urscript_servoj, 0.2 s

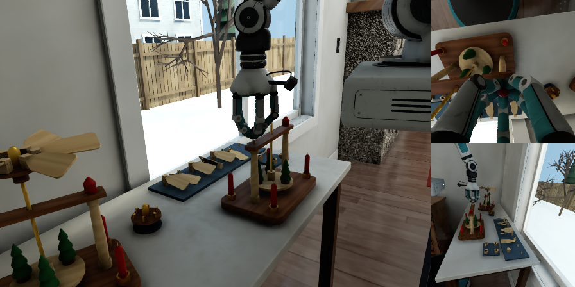R joints -10 9 143 1 27 -11, 372 59 220, 0 1 -100, 94 34 0, 13, tips 0 -13 145, 13 -4 146, 9 12 146, -9 13 145, -14 -4 146. Torso joints 744. Base. Camera 116 718 423, 46 -83 -31, -88 -47 -5
servoj([-0.1763, 0.1633, 2.5013, 0.0248, 0.4751, -0.1959])
rq_move(234)
set_thumb([0.000, -0.013, 0.145])
set_index([0.013, -0.004, 0.146])
set_middle([0.009, 0.012, 0.146])
set_ring([-0.009, 0.013, 0.145])
set_little([-0.014, -0.004, 0.146])
set_torso([0.744])
set_base([0.000, 0.000, 0.0000])

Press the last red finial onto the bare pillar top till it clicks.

servoj([-0.1751, 0.1684, 2.4969, 0.0249, 0.4743, -0.1969])
rq_move(209)
set_thumb([0.000, 0.016, 0.122])
set_index([-0.025, 0.010, 0.110])
set_middle([-0.015, -0.022, 0.109])
set_ring([0.013, -0.021, 0.109])
set_little([0.024, 0.009, 0.110])
